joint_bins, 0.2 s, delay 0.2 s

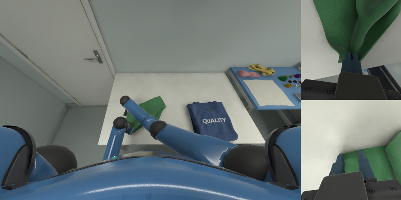R joints -45 35 49 -14 -69 48, 551 180 832, 36 3 -93, 2 -100 -3, 32. L joints -12 -21 127 1 -103 -12, 308 161 862, 6 -3 -100, -42 -91 1, 2. Torso joints 720. Base. Head 0 57. Camera 100 0 1632, 54 0 -84, 0 -100 0

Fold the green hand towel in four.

128 128 127 128 129 128 87 128 128 128 128 128 128 0 128 128 128 128 128 128
